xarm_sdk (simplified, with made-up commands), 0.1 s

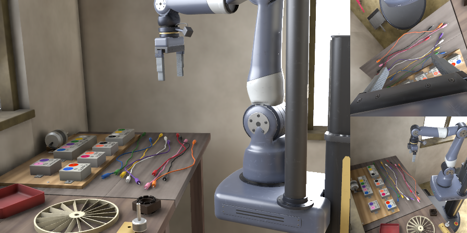R 397 -42 301, 0 0 -100, 0 100 0, 110. Base. Camera -326 1198 458, 49 -85 -20, -87 -49 -4
arm.set_servo_cartesian([396.7, -42.2, 300.8, -179.9, -0.1, 180.0])
arm.set_gripper_position(850)
base.move(0.0, 0.0, 0.0)

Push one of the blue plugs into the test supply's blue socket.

arm.set_servo_cartesian([396.8, -42.6, 300.7, -180.0, 0.0, 180.0])
base.move(5.7, 0.0, 0.9)
